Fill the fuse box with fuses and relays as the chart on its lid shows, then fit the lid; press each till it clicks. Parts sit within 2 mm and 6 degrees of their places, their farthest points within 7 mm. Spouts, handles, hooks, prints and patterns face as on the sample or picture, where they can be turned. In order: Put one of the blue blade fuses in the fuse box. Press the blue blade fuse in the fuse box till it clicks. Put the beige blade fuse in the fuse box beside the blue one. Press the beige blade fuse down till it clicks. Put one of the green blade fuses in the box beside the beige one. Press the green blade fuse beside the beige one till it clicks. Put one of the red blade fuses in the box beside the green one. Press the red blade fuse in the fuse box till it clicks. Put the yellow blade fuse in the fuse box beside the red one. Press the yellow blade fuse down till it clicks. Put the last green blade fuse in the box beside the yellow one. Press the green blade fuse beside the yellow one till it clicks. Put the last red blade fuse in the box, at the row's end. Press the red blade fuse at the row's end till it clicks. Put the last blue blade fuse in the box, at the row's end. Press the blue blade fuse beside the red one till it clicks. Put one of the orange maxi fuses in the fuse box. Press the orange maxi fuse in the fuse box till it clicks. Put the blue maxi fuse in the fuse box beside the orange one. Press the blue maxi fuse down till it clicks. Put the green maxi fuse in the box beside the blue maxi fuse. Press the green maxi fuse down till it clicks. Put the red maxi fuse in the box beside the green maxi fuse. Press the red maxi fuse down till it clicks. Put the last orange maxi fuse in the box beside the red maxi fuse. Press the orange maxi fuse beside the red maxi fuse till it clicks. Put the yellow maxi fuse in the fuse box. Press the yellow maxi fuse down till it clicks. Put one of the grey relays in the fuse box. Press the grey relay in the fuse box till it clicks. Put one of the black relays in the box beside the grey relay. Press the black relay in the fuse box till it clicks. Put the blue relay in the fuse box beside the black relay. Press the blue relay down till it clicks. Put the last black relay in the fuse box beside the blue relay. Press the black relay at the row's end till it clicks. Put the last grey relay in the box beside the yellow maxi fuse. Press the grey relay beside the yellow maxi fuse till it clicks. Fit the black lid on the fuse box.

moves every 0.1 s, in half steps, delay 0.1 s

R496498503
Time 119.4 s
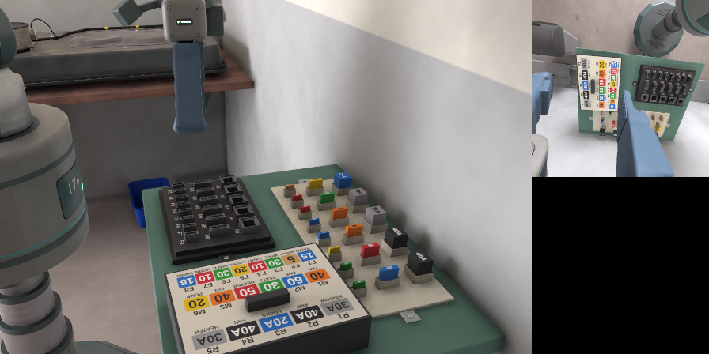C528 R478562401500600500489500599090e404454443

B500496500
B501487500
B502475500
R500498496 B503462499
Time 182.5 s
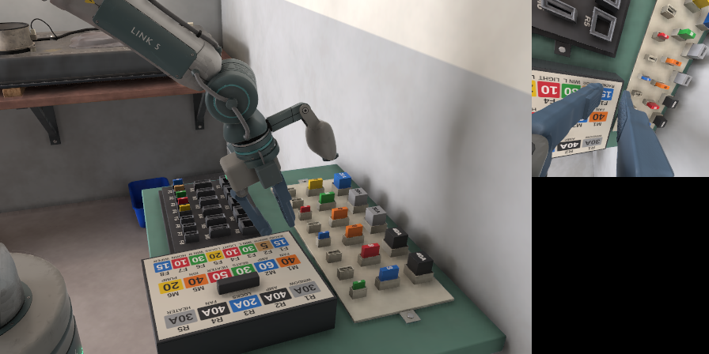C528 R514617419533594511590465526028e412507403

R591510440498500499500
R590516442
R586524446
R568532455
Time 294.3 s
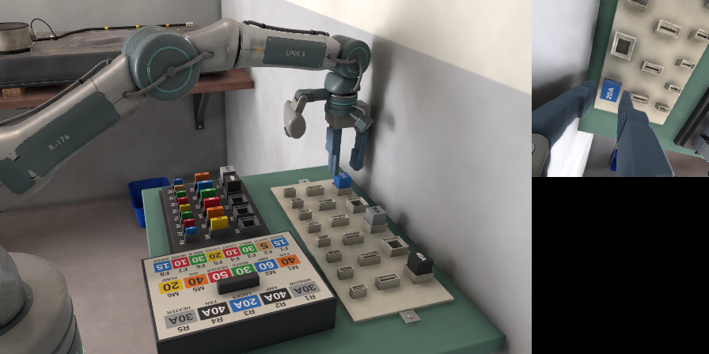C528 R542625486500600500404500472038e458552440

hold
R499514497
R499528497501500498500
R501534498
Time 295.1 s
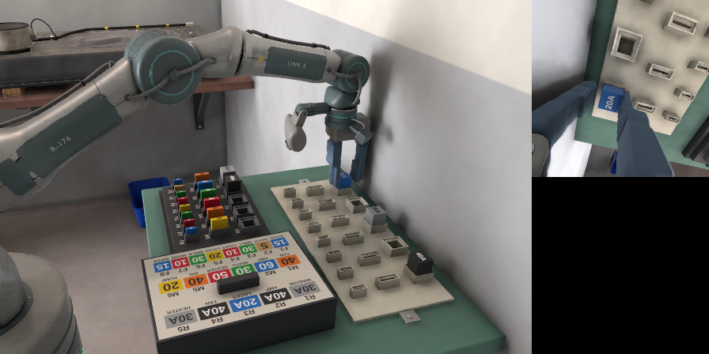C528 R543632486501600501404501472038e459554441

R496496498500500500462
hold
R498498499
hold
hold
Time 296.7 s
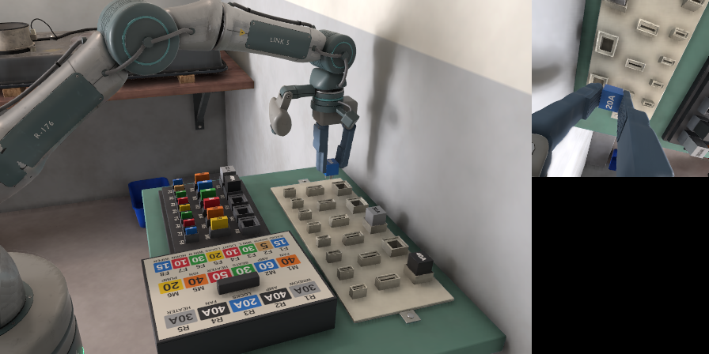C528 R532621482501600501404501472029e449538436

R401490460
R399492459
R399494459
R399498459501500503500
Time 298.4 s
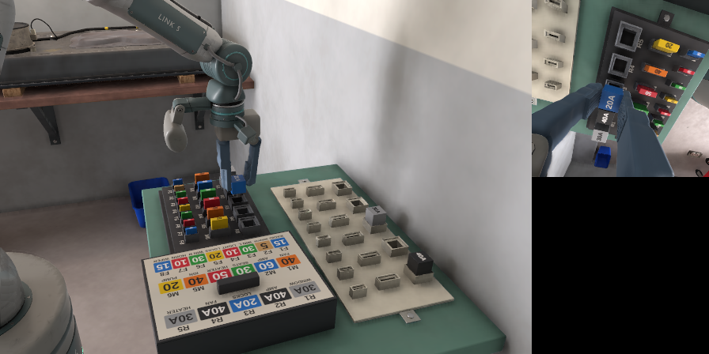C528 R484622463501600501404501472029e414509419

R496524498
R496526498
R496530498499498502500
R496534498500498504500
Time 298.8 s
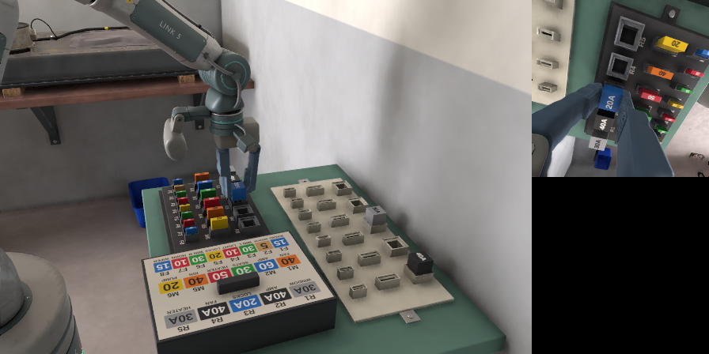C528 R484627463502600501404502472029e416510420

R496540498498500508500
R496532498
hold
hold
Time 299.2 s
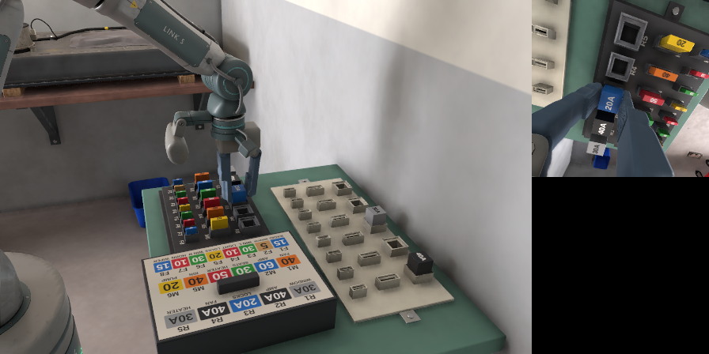C528 R484629463500600502404501472030e418511421

hold
R496512498499500502500
R497500496500500500510
R497498496499500497508
hold
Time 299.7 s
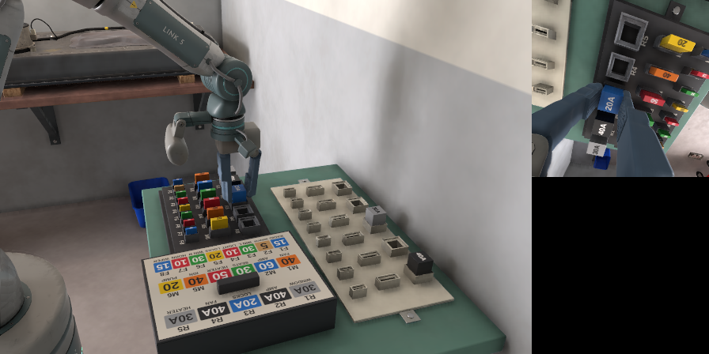C528 R484629463500600502404501472030e417511421

R498496499
hold
hold
hold
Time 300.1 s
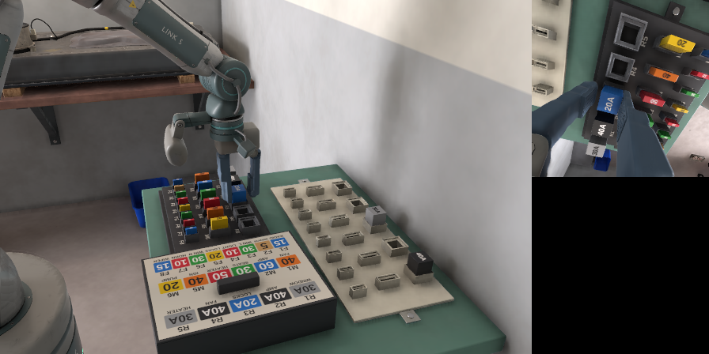C528 R484629463502600501404502472037e417511421

hold
R496452498
R498416499
R514424503
R532474508
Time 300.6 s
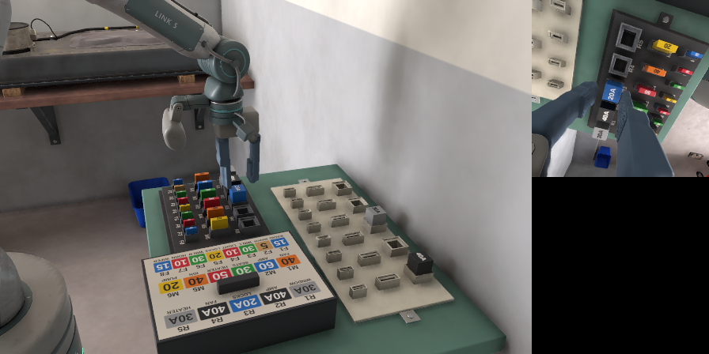C528 R484619463502600501404502472037e413509419

R530518507
R512538504
R498536499
R498528499
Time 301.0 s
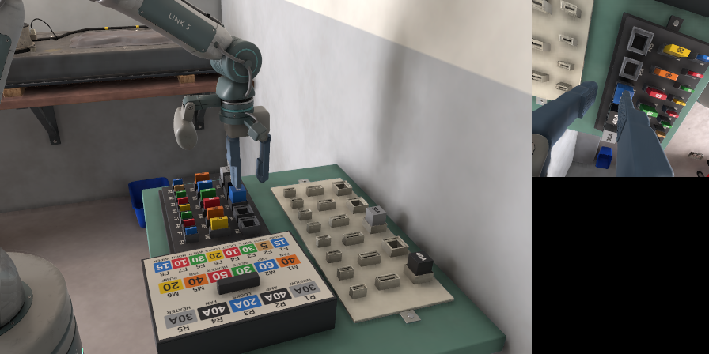C528 R489622464501600501404501472037e417511421

R499524497
R499532497
R499534497
hold
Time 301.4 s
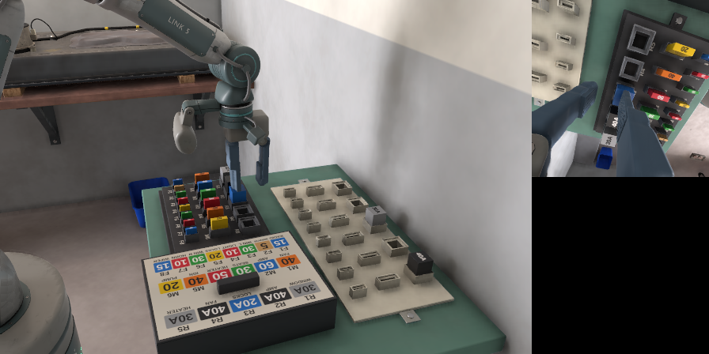C528 R489623464502600501404502472037e418511421

hold
R499508497
R502484496
R513472489
R527468476
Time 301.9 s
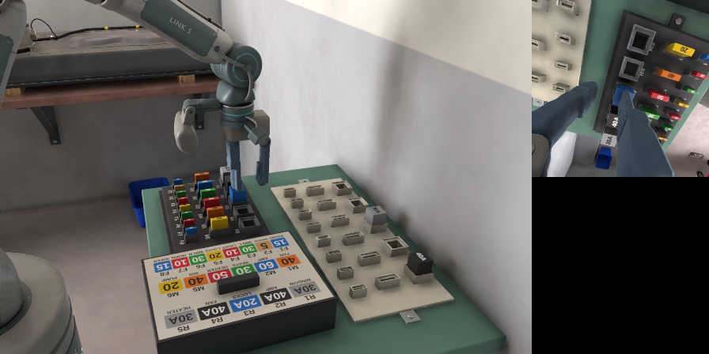C528 R489623464501600501404501472037e418511421

R550478459
R572486443
R588492434
R590496430500500500500
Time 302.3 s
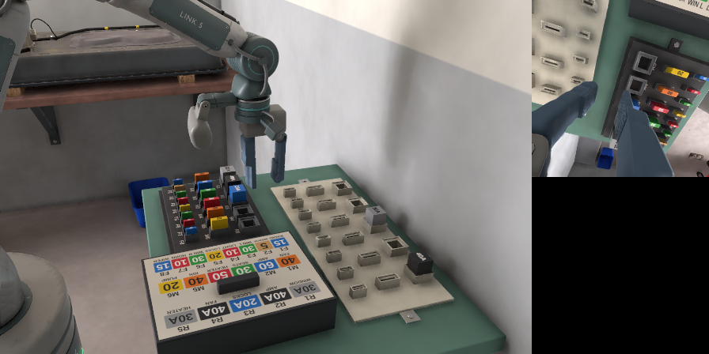C528 R499618457501600501404502472037e422512419

R590498430500500500500
R589500432
R591502433
R591504433
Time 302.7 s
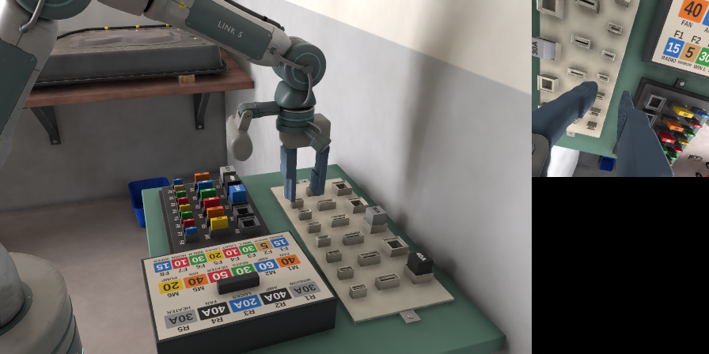C528 R518618444500600502404501472037e434518415

R592504431
R592504431
R591508433498500499500
R589510432
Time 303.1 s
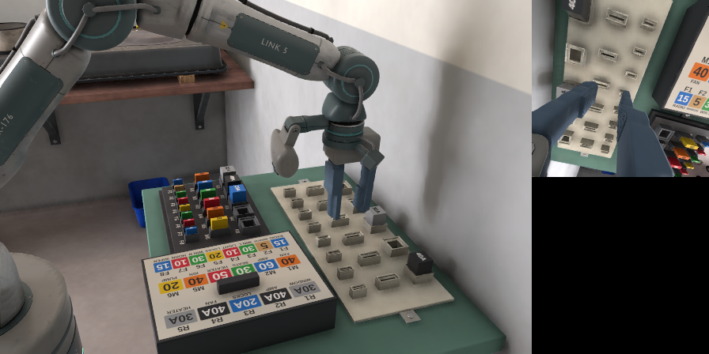C528 R537619430500600502404501471037e447527411

R589512432
R587512436
R575514445
R557516458
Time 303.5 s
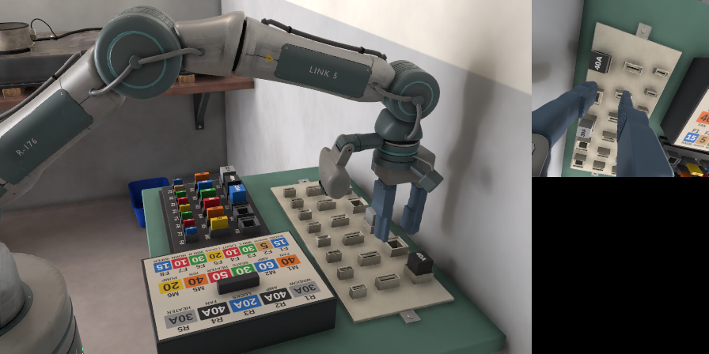C528 R556622416500600501404500471037e462543406

R532512474
R515508490
hold
R498500499
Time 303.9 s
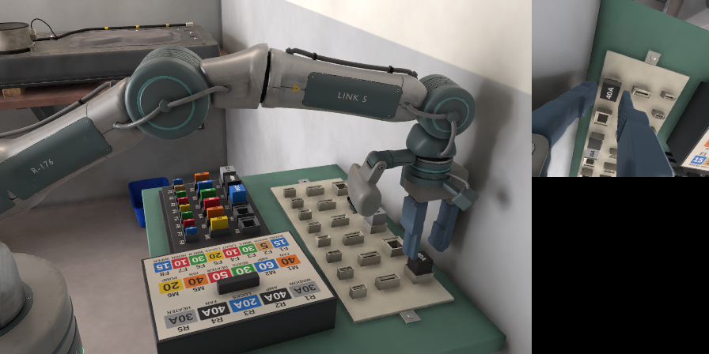C528 R564625410500600501404501471037e469553404

hold
hold
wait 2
R496498503
hold
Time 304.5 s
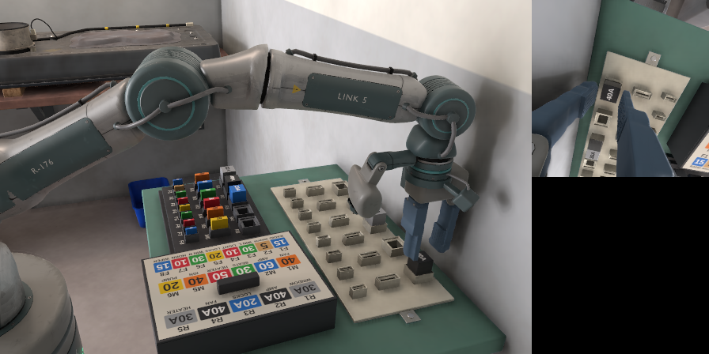C528 R564625410501600501404501471037e469553404

hold
R497498501
hold
R497500501
R498512499
R500526500
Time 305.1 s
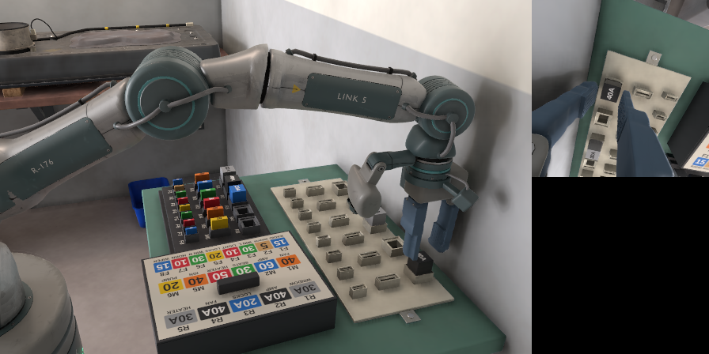C528 R564626410501600501404501471037e469553404

R500532500499502502500
R501526503
R499514502500500500500
hold
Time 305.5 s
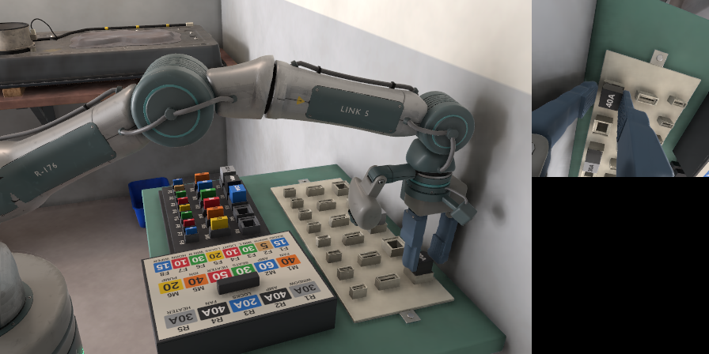C528 R565632411500600500404500472037e470556404

hold
R498496499500500500463
hold
hold
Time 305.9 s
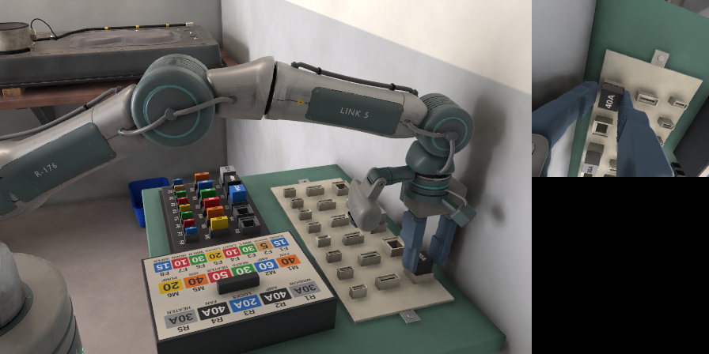C528 R565632410500600501404500472030e470556404

hold
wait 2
R497474501
R495452502
R485446508
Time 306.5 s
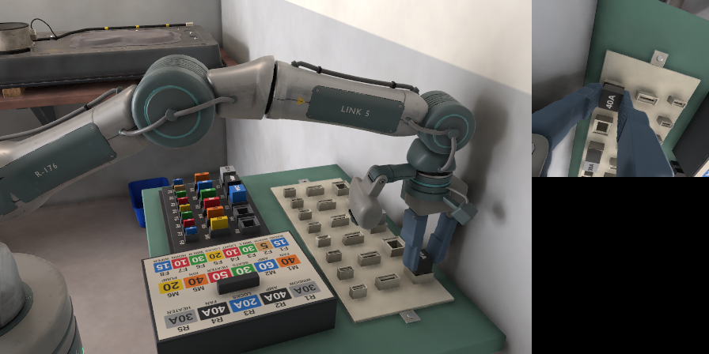C528 R565629411500600501404500472029e470556404

R468460517
R443470530
R421474541
R405480549
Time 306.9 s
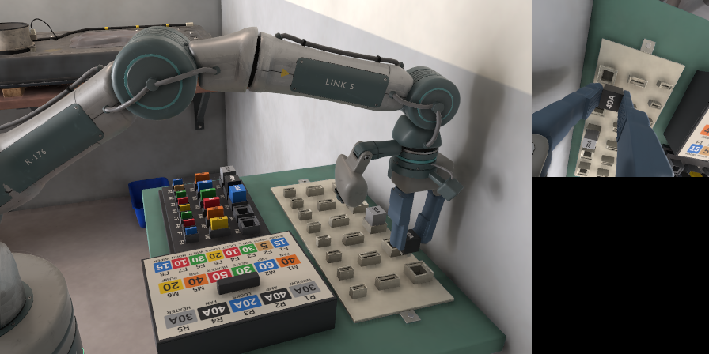C528 R557622415500600501404500472029e465547405

R402484552
R402490552
R402490552
R403494550
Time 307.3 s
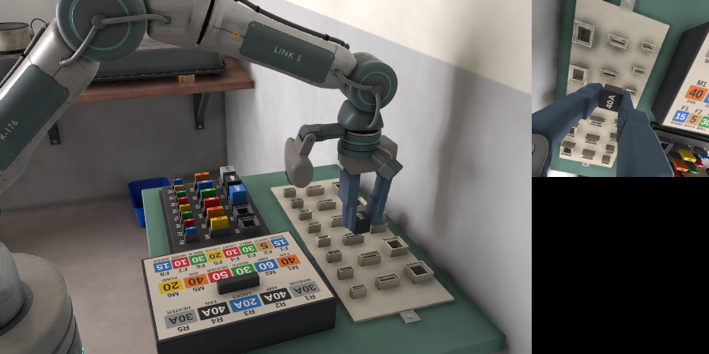C528 R538620425500600500404501472029e449529409

R402494552
R402496552
R402496552
R403498550
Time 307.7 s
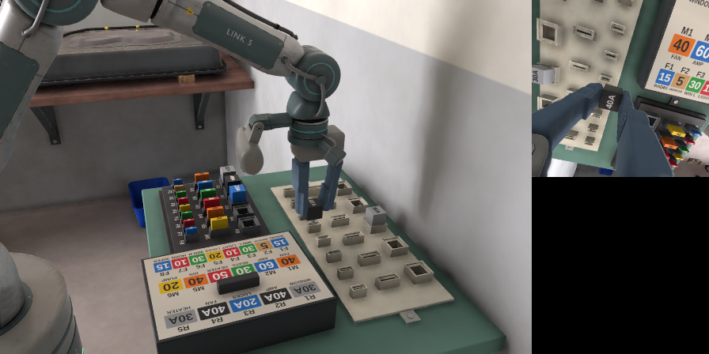C528 R518620436501600500404501472029e435518412

R403498550502502501500
R403500550
R405502549
R421506541
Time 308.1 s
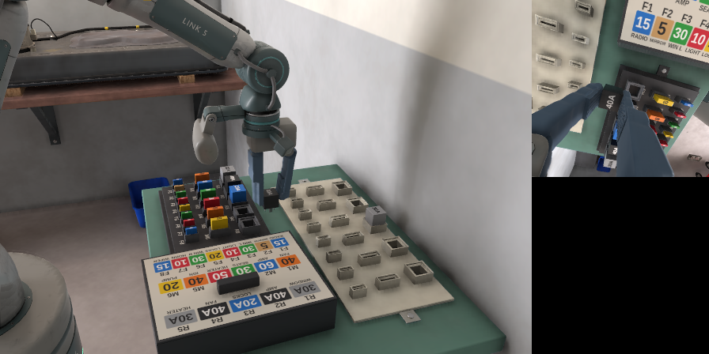C528 R498620446501600501404501473029e421511414

R441506530
R464506517
R482504508
hold
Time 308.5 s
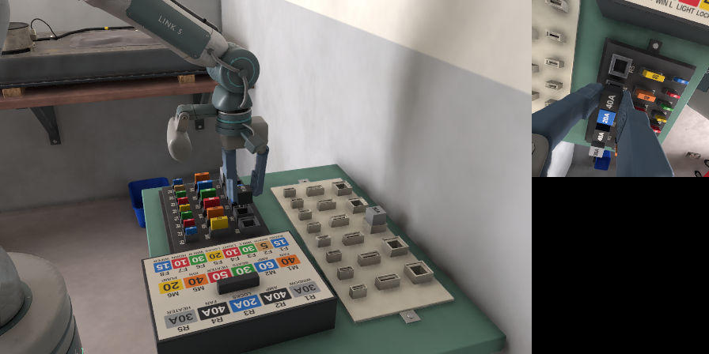C528 R488622452500600501404500473029e414509415

hold
R499496497
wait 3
R499496497
hold
R499496497
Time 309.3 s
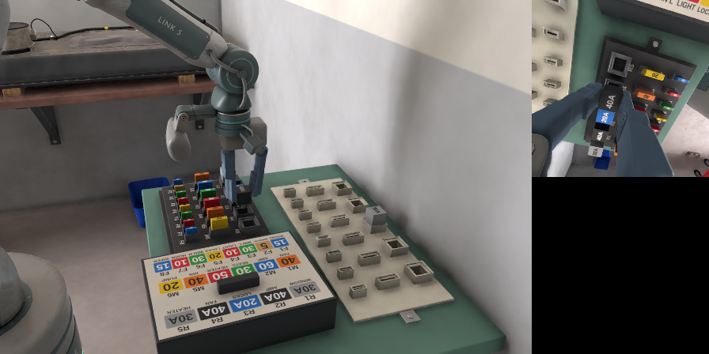C528 R487622452500600501404500473029e414509415

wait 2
R499504497
R499512497502498501500
R499520497
R499524497
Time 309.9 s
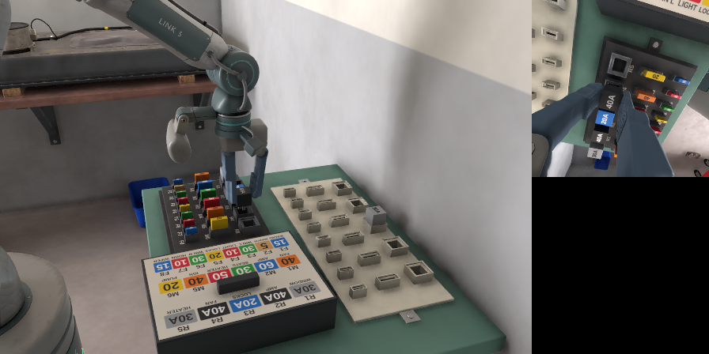C528 R488623452500600501404500472029e415509415

R496526498
R496530498499500502500
R496534498497500505500
R496542498
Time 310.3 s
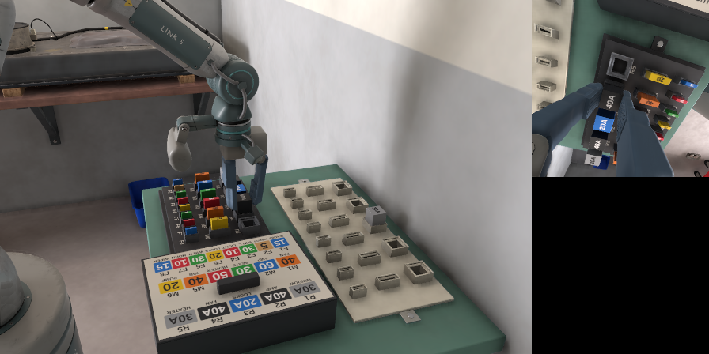C528 R488627452500600502404501472029e417510416

hold
R495532497499500506500
hold
hold
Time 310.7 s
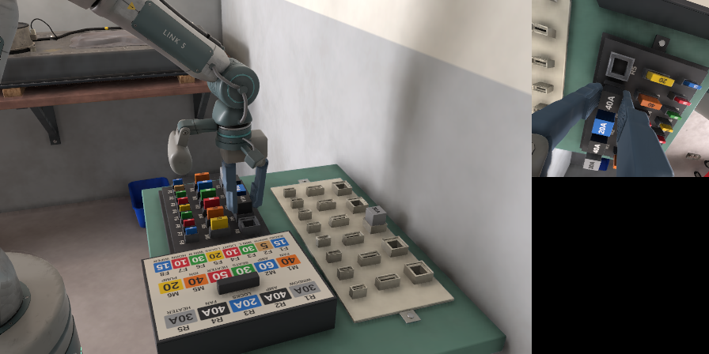C528 R488629452500600502404500472029e418510417

R497514496498500504500
R497500496498500499510
R497498496498500499508
hold
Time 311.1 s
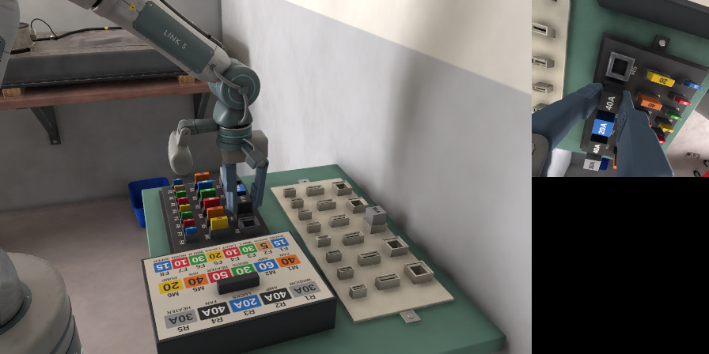C528 R488629452500600502404500472029e418510417

R498496499
hold
hold
R496454498
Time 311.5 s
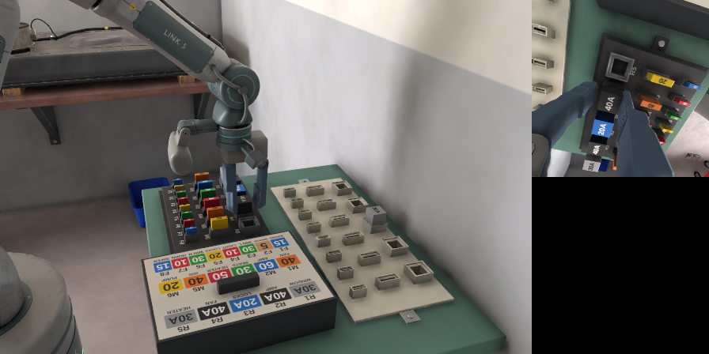C528 R488629452500600501404500472037e418510417

R498418499
R514426503
R531474510
R529518509
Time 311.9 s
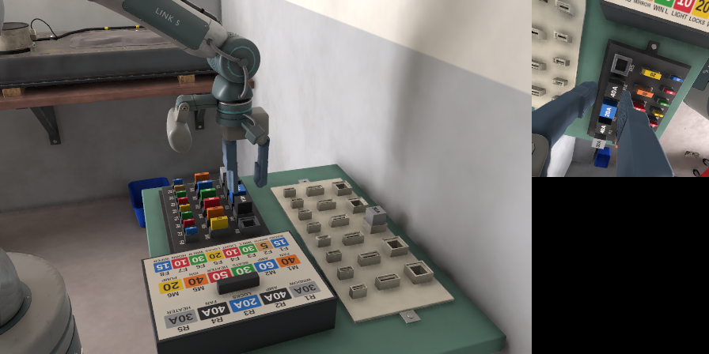C528 R489617452500600501404500472037e413508414

R514538503
R501538498
R496528498
R496524498
